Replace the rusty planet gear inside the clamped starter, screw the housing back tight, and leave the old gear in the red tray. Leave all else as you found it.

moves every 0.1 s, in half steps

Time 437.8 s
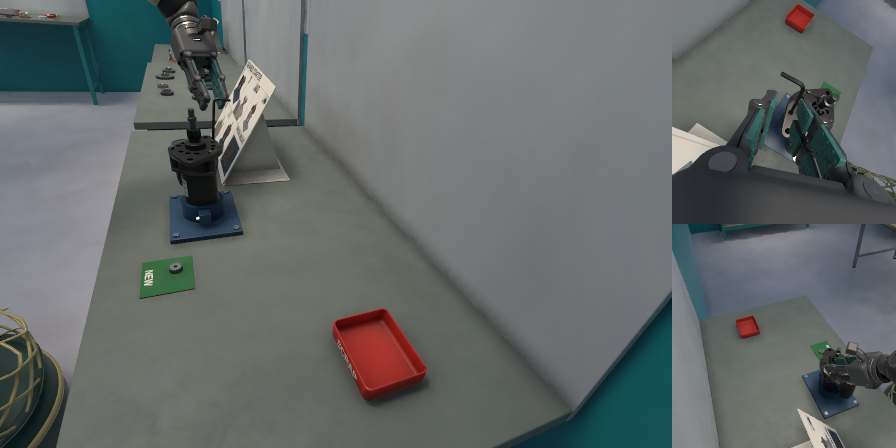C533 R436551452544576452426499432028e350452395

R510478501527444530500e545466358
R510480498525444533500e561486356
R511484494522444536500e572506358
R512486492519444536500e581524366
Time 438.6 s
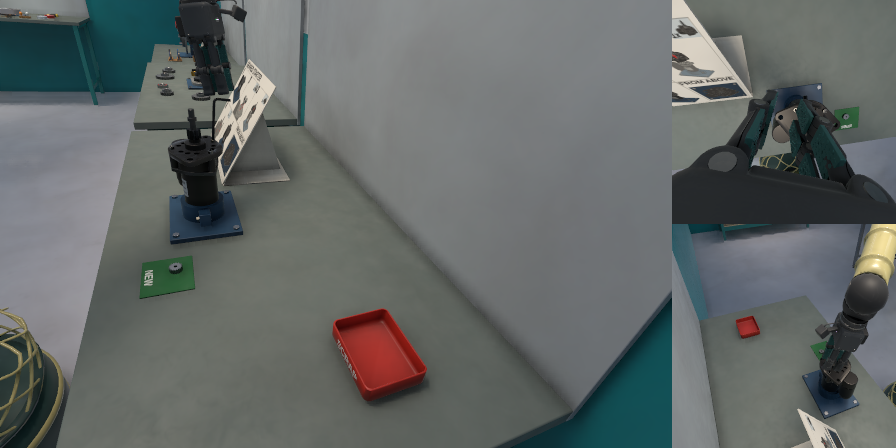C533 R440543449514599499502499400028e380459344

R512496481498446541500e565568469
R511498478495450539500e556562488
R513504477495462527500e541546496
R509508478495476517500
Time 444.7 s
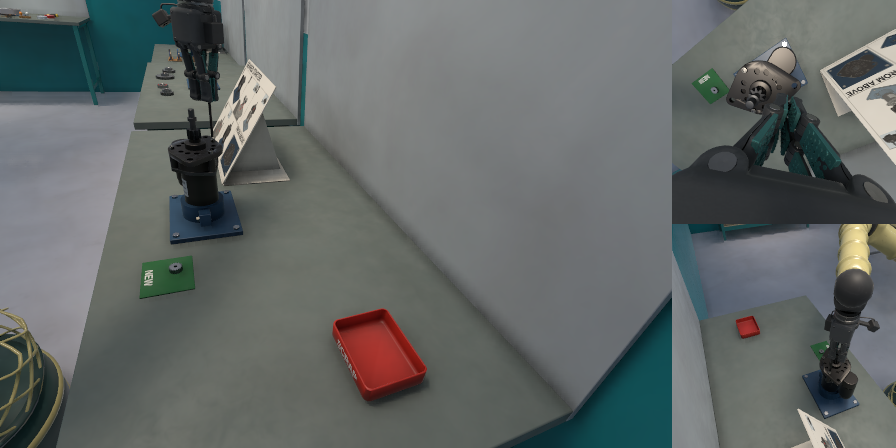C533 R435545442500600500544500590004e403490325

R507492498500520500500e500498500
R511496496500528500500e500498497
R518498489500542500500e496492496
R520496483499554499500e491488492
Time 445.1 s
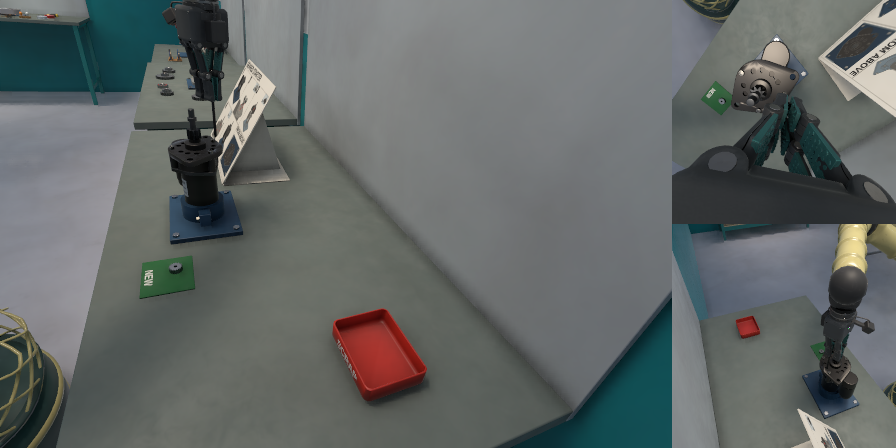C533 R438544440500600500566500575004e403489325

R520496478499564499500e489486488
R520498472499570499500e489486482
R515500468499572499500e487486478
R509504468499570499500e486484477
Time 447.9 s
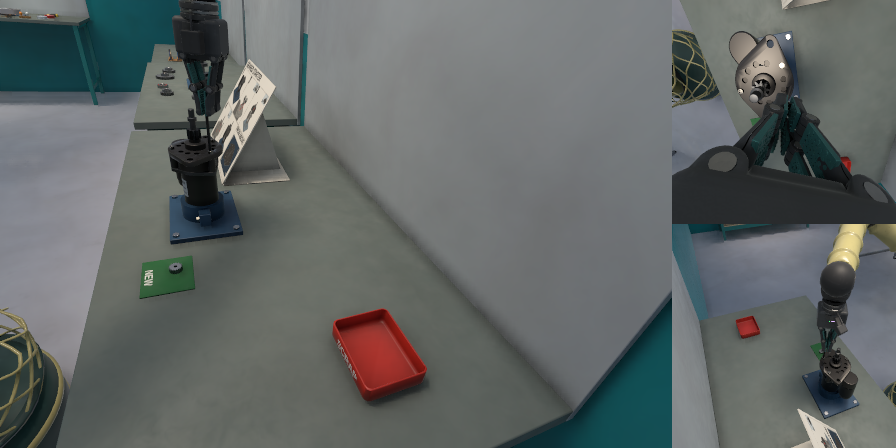C533 R441548427501600500600499495004e397483316

R494502500501442501500
R492502501501424501500e515524489
R490502499501410501500
R490502496501404501500e515532486
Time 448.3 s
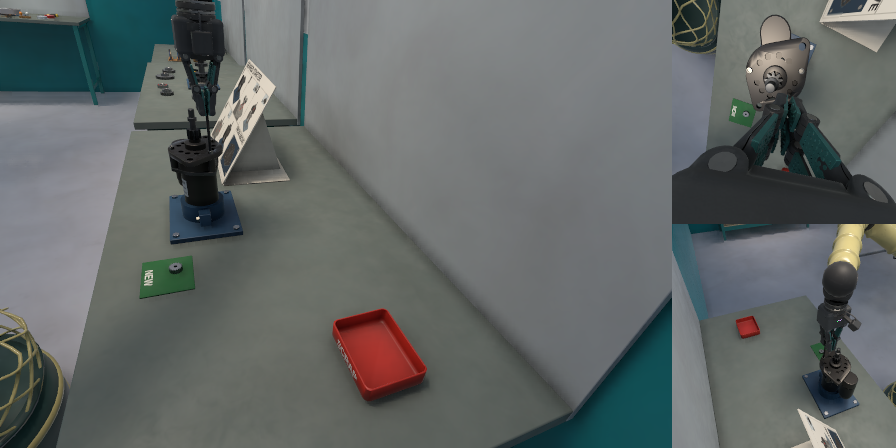C533 R440548427500600499586500551004e400488314

R490502496501400501500e515534484
R491502495503400503500e515532484
R494502492502400504500e513530485
R495502490500400503500e513532485
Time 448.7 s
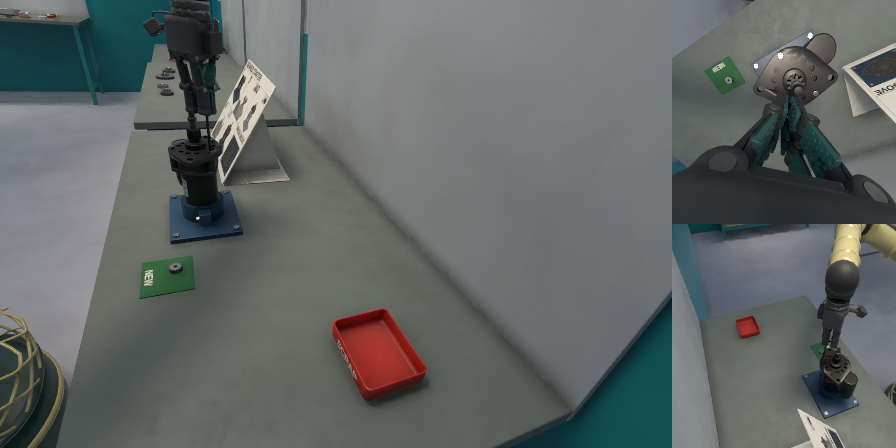C533 R438548425500600500527500596004e402494311

R498502490501400501500e512532484
R498502490501402501500e509528487
R501502490500406503500e509526490
R502502491500414503500e509524492
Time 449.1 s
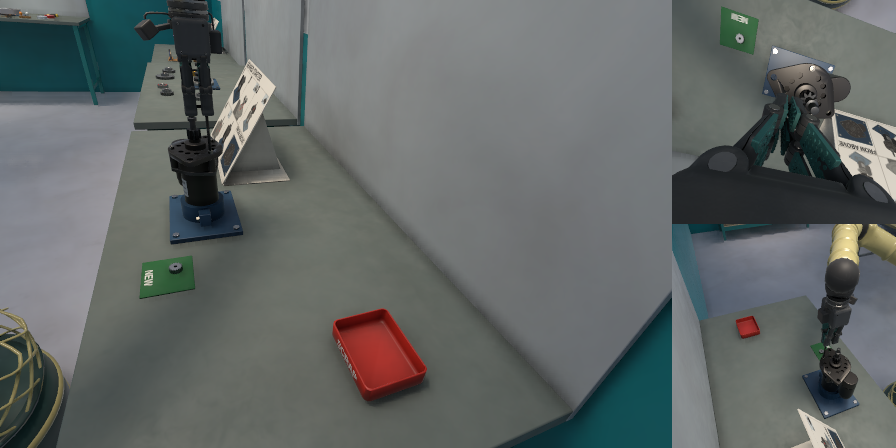C533 R438548423500600500457500590004e405500308

R504502496500434503500e507518495
R503502497501454501500
R501502499500476500500
R500502500500492500500
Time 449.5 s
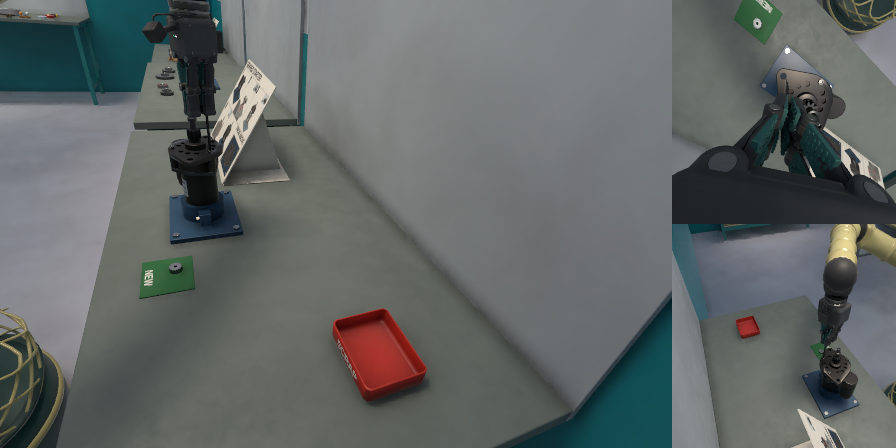C533 R439548422500600500433500575004e405502307

hold
hold
R500498503500508500500
R500494503500514500500
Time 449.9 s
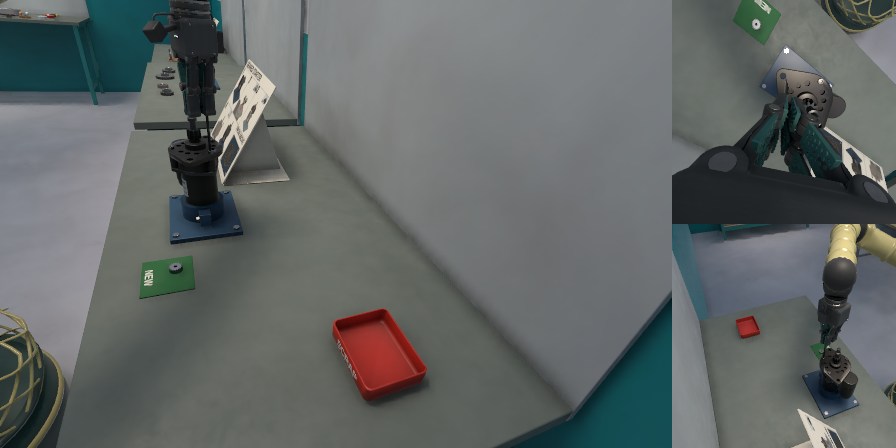C533 R439548422500600500435500576004e405502307

R500488503500514500500
R497486503501512499500
R497488503500512497500
R497490500499514499500
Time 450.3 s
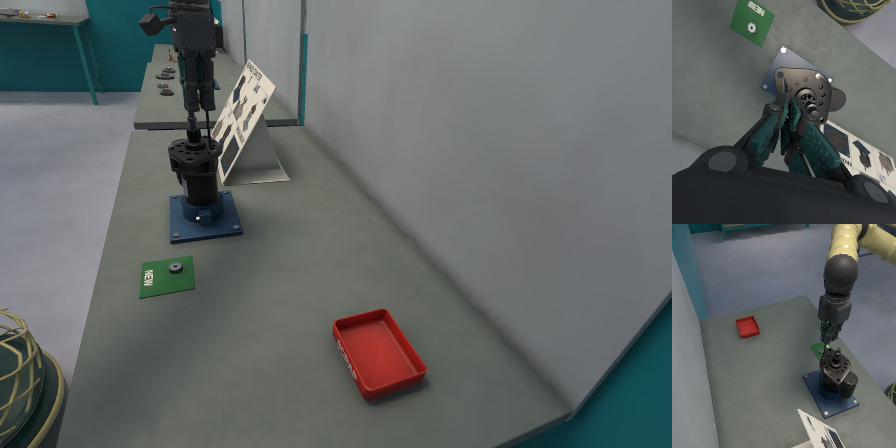C533 R439545423500600500444500583004e405500308

R494492498500526500500e497496497
R487494494500540500500e495494490
R480494490500562500500e491486486
R472494489499584499500e485478484
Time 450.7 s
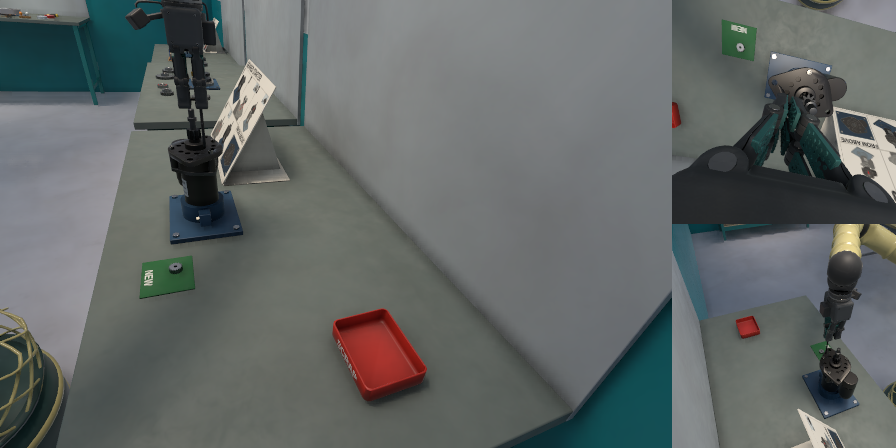C533 R436544421500600500479500598004e403498306

R468496493499594499500e482474487
R467498498499598499500e481472491
R468498503500600500500e481470497
R468500509500600500500e482466503
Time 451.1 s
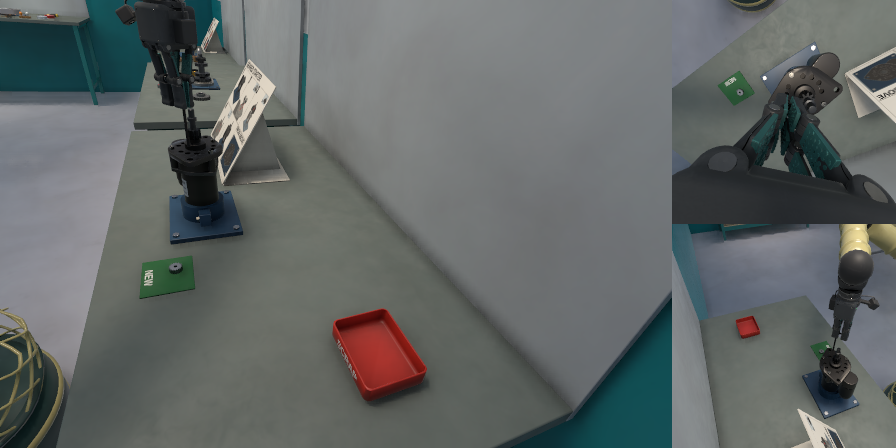C533 R429544421500600500551500586004e399492304

R468502515499600499500e482464511
R471504520499598499500e483464517
R476504521499598499500e483462519
R480504525500596500500e483462525
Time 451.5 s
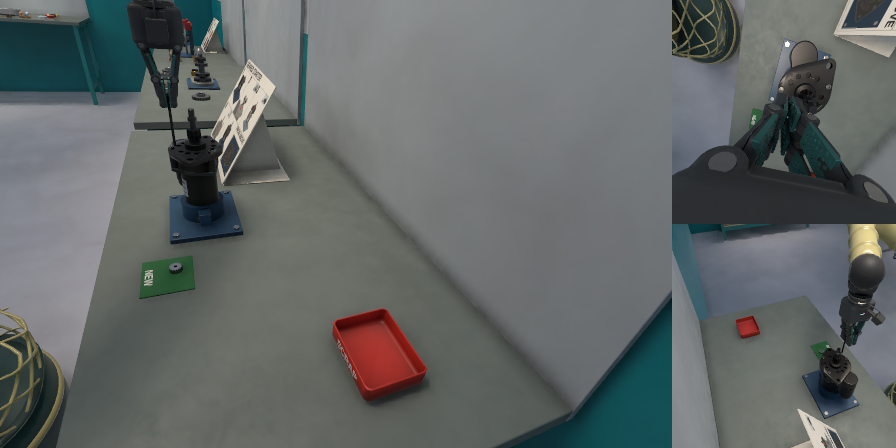C533 R424545424500600500593500537004e395484307

R486506525500584500500e485466526
R491506519499564499500e489474522
R495504512500542500500
R498502506500518500500
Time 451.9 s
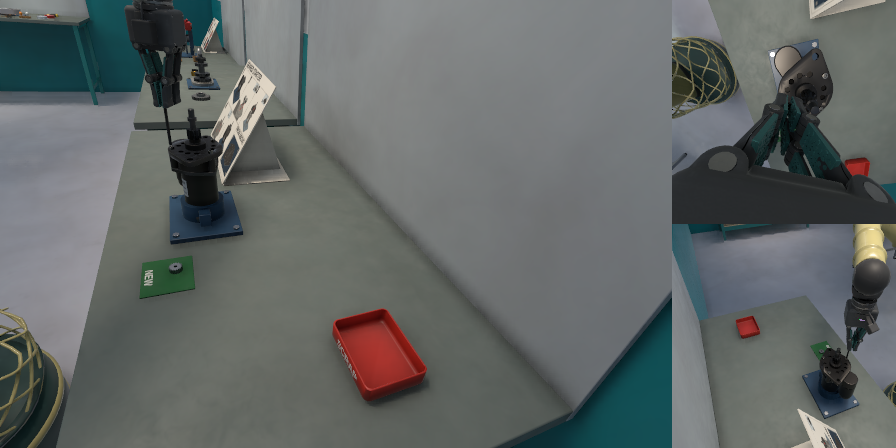C533 R421546428500600500599500487004e393478312

hold
hold
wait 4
R500500500
R501502501
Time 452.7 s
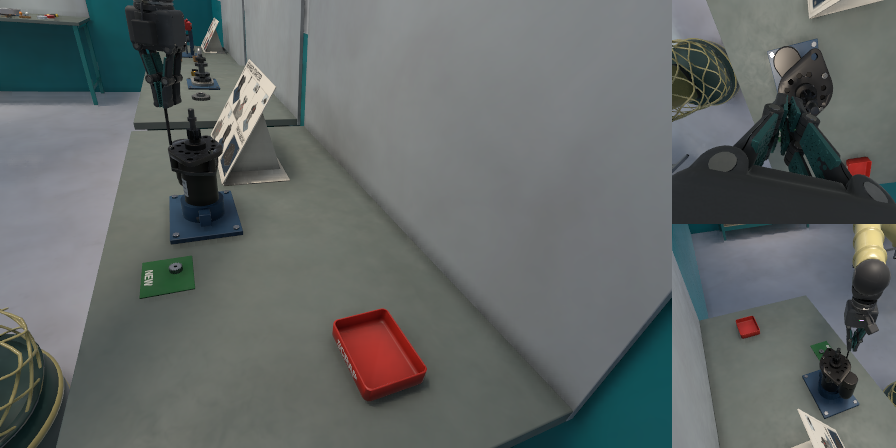C533 R421546429500600500599500487004e393478312

R501504501
R499506501
R497506500
R500506500
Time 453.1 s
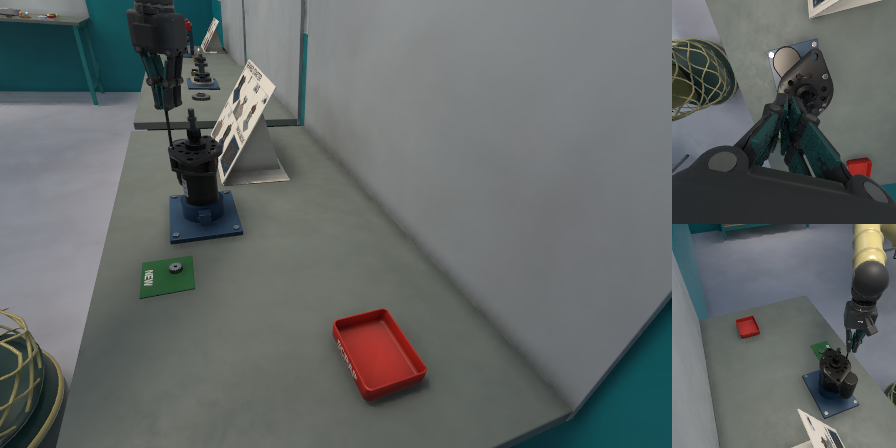C533 R421548429500600500599500487004e393478312

hold
R500500500500502500500
hold
hold
